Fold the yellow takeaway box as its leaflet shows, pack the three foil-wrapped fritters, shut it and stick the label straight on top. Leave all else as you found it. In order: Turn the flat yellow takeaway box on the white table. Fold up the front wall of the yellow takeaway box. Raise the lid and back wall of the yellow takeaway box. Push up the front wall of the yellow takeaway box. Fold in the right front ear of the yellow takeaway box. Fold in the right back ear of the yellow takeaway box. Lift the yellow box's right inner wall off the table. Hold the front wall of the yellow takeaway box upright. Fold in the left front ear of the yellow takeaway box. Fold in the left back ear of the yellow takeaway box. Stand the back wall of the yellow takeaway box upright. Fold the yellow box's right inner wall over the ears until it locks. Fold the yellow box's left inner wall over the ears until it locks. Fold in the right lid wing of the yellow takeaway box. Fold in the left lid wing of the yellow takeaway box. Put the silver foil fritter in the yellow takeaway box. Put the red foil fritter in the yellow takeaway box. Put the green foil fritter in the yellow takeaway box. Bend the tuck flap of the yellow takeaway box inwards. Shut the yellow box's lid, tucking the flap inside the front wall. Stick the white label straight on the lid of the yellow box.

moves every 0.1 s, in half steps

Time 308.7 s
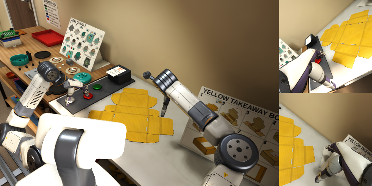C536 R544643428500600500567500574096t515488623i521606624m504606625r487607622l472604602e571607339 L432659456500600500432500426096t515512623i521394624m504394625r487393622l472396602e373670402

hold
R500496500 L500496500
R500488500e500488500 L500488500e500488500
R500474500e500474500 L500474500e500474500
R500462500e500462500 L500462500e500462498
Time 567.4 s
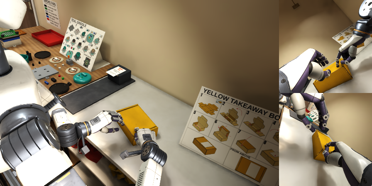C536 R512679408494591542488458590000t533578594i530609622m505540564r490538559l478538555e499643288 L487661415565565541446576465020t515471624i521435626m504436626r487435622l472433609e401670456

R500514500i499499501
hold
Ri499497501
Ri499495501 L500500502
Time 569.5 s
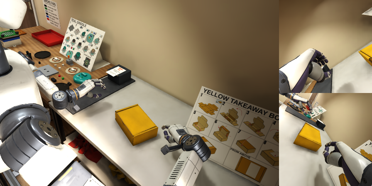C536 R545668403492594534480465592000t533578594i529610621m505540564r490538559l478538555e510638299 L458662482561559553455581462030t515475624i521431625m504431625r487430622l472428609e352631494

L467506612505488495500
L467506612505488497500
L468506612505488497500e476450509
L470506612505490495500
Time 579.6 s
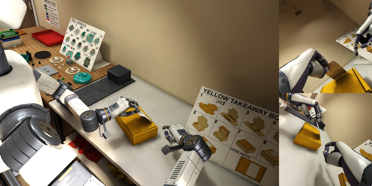C536 R545669403493594534480466592000t533578594i529610621m505540564r490538559l478538555e510638299 L507654434572553545452585477000t515460623i521448625m504448625r487451621l472451610e407658471

L493518496
R497500504 L487520493
R481500521496500499500 L486522491
R465502540494502499500 L486522491
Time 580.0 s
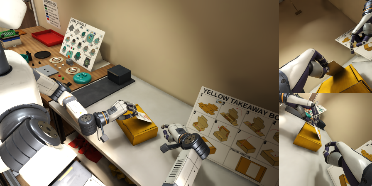C536 R543669406493594532480467592000t533578594i529610621m505540564r490538559l478538555e510638300 L504658433572553545452585477000t515460623i521448625m504448625r487451621l472451610e405660470

R454502552492502498500 L485524493e492504498
R454502554492502498500 L487524493
R454500554492504498500 L489522494
R456502552492504498500 L489526494
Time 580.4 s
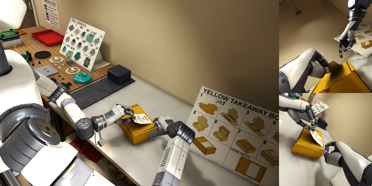C536 R534669416495596527482473594000t533578594i529610621m505540564r490538559l478538555e512639306 L502663431572553545452585476000t515460623i521448625m504448625r487451621l472451610e403661470

R457504548492502498500e509502535 L491526494
R462510547494502499500e507504534 L493526496
R469518541 L496516497
R477524534
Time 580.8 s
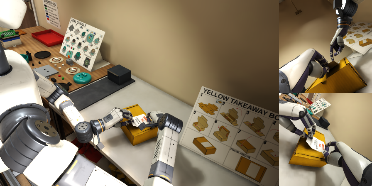C536 R526672425496597524483476596000t533578594i529610621m505540564r490538559l478538555e513641313 L500667431572553545452585477000t515460623i521448625m504448625r487451621l472451610e402662469

R486524519
R492518509
R498516502
R496514501
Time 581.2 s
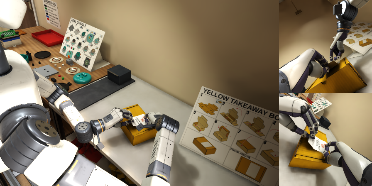C536 R525675427496597524483476596000t533578594i529610621m505540564r490538559l478538555e512643315 L500667430572553545452585477000t515460623i521448625m504448625r487451621l472451610e402662469

R489510496
R480504490
R475502484i500498501
R475502484
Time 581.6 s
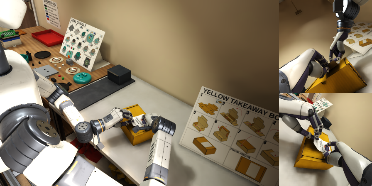C536 R521676425496597524483475595000t533578594i528612620m505540564r490538559l478538555e511643313 L500667430572553545452585477000t515460623i521448625m504448625r487451621l472451610e402662469

R475502484
R478502487i501497502
R486506491
R493508496i501496502
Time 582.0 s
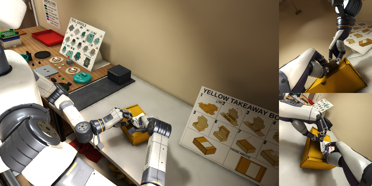C536 R517676423496597525484475595000t533578594i528613621m505540564r490538559l478538555e510644309 L500667430572553545452585477000t515460623i521448625m504448625r487451621l472451610e402662469

R498508500i502498501
Ri502497501
hold
Ri502496501
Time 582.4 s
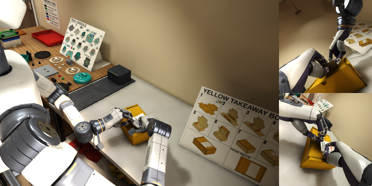C536 R517676423496597525484475595000t533578594i529613620m505540564r490538559l478538555e510644309 L500667430572553545452585477000t515460623i521448625m504448625r487451621l472451610e402662469

Ri502495501 Lt501496499i500504498
R498506500 Lt500499500i500501500m500501500
Ri501492502 Lt500501500i500499500m500499500r500499500l500499500
Lt500503500i500497500m500497500r500496500l500496500
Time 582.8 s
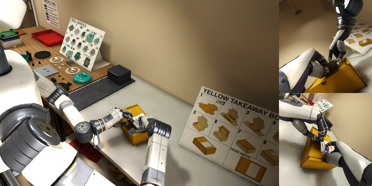C536 R517677423496597525484475595000t533578594i529612620m505540564r490538559l478538555e510644309 L500667430572553545452585477000t515461624i521447625m504447625r487451621l472450609e402662469

Lt500505500i500495500m500495500r500494500l499495500
Ri500493503 Lt500507500i500492500m500492500r500492500l500488500
Lt500508500r500491501
Ri499492503 Lt500509501r500493501
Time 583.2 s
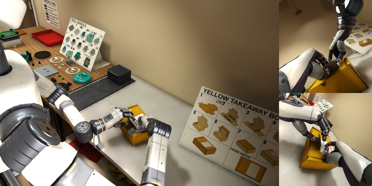C536 R517676423495597525483474595000t533578594i530611621m505540564r490538559l478538555e510644309 L501667431572553545452585477011t515465623i521439625m504440625r487441621l472439609e402662469

Lt500509502l500496500
Ri499492503 Lt500502501
L498500500t500497500
R502506500i499492503 L491502494t500496500
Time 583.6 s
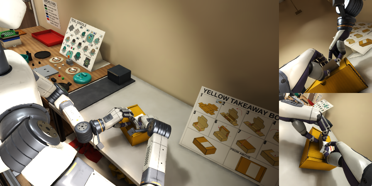C536 R517676423495597525483474595000t533578594i530610621m505540564r490538559l478538555e510644309 L500667430572553545452585477016t515469624i521438625m504439625r487438622l472436610e402662469

R504508503 L482502490
L476502487
R505508503 L474502486
Ri498493503 L476504487
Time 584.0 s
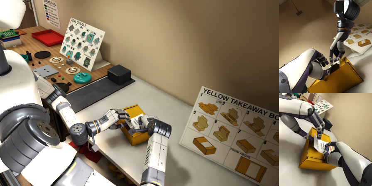C536 R517676424495597526483474595000t533578594i530609622m505540564r490538559l478538555e510644309 L495667427572553545452585477015t515468624i521438625m504439625r487438622l472436610e399663468

R507510506 L476504487e492504498
Ri497494502 L477504485
R507510506 L478504487
L487504493
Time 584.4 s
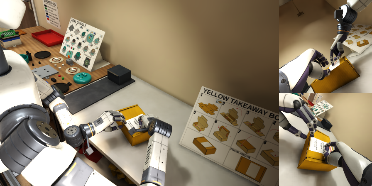C536 R518676424495596526483474595000t533578594i530608622m505540564r490538559l478538555e510644310 L490668425572553545452585477014t515468624i521438625m504439625r487438622l472436610e397665467

Ri496496501
hold
hold
Ri497496501
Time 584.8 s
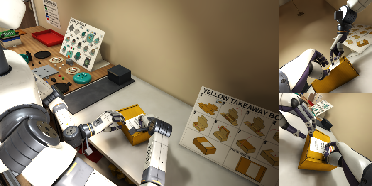C536 R518676424495596526483474595000t533578594i529609621m505540564r490538559l478538555e510644310 L490668424572553545452585477014t515468624i521438625m504439625r487438622l472436610e397665467

hold
Ri497496502
Ri497497502 L504502501
Ri497495502
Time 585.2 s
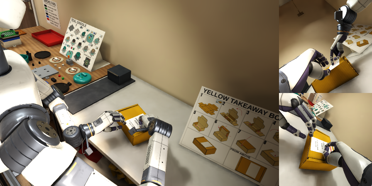C536 R518676424495597526483474595000t533578594i528610621m505540564r490538559l478538555e510644310 L490668424572553545452585477014t515468624i521438625m504439625r487438622l472436610e397665467

R504510501i498496502
Ri498495502
R500508498 L496500501
R484506487i499495502 L474498505
R465504472496502499500 L451492510
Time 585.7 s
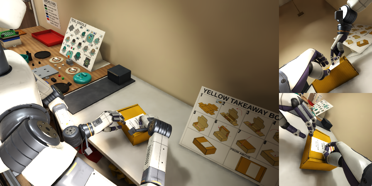C536 R517676424495597526483474595000t533578594i526611621m505540564r490538559l478538555e510644309 L488668425572553545452585477014t515468624i521438625m504439625r487438622l472436610e396665467

R448504465496502499500i501495502 L439482528e453484537
R447504460i501494502 L439470549e448470553
R466504458i502494501 L447462567e444458564
R493504456i502496501 L453460576e438448565
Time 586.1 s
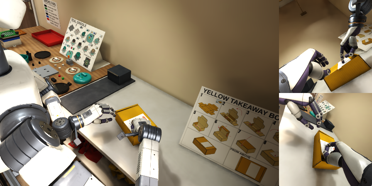C536 R508676416496597525484475595000t533578594i526610622m505540564r490538559l478538555e507643300 L476663434572553545452585476014t515468624i521438625m504439625r487438622l472436610e385660477

R522504474i503496501 L457460579e436440564
R546502497 L457458579e432432561
R556502518 L457458579e427426556
R559500529 L460462573e429424548
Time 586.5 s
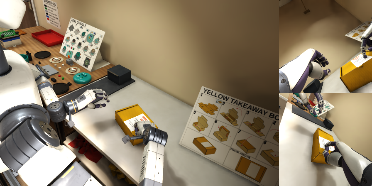C536 R514676414495597525484475595000t533578594i531609621m505540564r490538559l478538555e508641299 L467654449572553545452585477014t515468624i521438625m504439625r487438622l472436610e371646490

R558500535 L474476548e453448529
R556500536i498497501 L490492518e481480510
R547500540i497498501 Le498500502
R531502545
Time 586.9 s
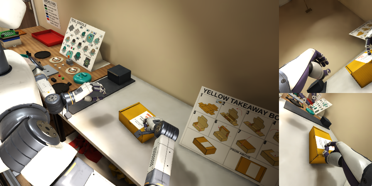C536 R525676421495597524484475595000t533578594i530607622m505540564r490538559l478538555e511642309 L464651456572553545452585477014t515468624i521438625m504439625r487438622l472436610e365639493

R505502552i498499500
R483502554i499500500 L500500502
R463502539i499501500
R453502521i500502500
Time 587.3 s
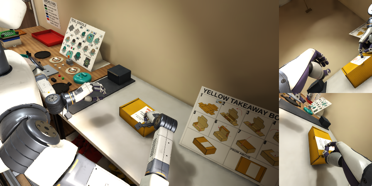C536 R523676431495597524484475596000t533578594i527608622m505540564r490538559l478538555e512644318 L464651456572553545452585476014t515468624i521438625m504439625r487438622l472436610e365639493

R448504495
R447504479i501500500
R446504466
R446504466i502499500
